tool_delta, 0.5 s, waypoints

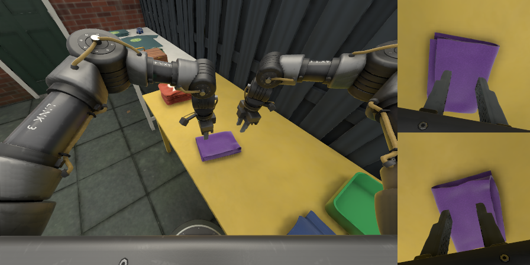R 204 471 437, -8 100 5, 21 7 -97, 34. L 27 470 393, 6 99 9, -22 -7 97, 34. Base. Camera 1418, 0 76 65, 100 0 0

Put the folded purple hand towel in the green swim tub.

R493473522492500501519 L495527522509500499519
